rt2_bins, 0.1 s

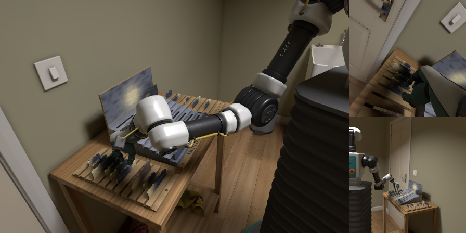R 545 -374 919, 3 -8 -100, 43 -90 8, 5, tips 15 32 124, 16 61 126, 7 44 74, -10 40 66, -21 39 59. Base. Camera 662 123 1354, -44 -73 -52, -84 55 -6

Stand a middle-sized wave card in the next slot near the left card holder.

0 129 128 122 128 128 128 243 128 128 128 128 128 128 128 128 128 128 128 128 128 128 128 128 128 128
